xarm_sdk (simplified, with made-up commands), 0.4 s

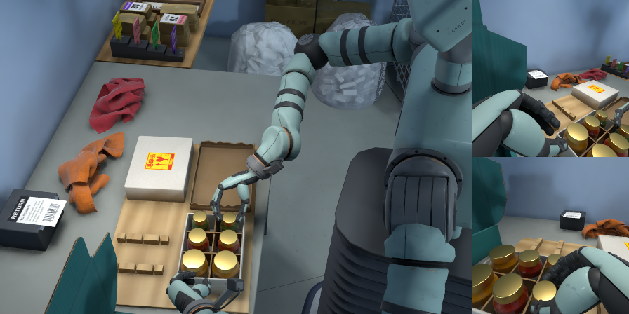R 400 152 91, -14 69 -71, 98 19 -1, 26, tips 12 20 105, 18 58 105, 3 59 105. L 377 372 179, -1 -77 -64, -100 1 1, 14, tips 13 -26 105, 18 -53 105, 4 -53 106. Base. Camera 128 831 1037, 25 -65 -72, -94 -35 -1
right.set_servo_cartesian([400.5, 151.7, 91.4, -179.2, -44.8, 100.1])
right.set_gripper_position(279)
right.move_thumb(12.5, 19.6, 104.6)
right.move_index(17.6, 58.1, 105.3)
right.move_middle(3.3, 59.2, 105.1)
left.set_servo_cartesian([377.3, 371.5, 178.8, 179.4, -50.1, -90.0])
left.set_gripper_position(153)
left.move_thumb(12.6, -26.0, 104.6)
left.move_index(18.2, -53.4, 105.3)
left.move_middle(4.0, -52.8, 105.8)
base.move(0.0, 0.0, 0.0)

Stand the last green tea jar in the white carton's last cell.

right.set_servo_cartesian([399.9, 151.7, 89.5, -179.1, -44.8, 100.1])
right.set_gripper_position(348)
right.move_thumb(12.4, 17.0, 104.8)
right.move_index(17.9, 60.8, 105.4)
right.move_middle(3.1, 62.4, 105.2)
left.set_servo_cartesian([377.4, 371.4, 178.9, 179.5, -50.1, -90.1])
left.set_gripper_position(154)
left.move_thumb(12.7, -25.8, 104.7)
left.move_index(18.2, -53.1, 105.4)
left.move_middle(4.0, -52.9, 105.8)
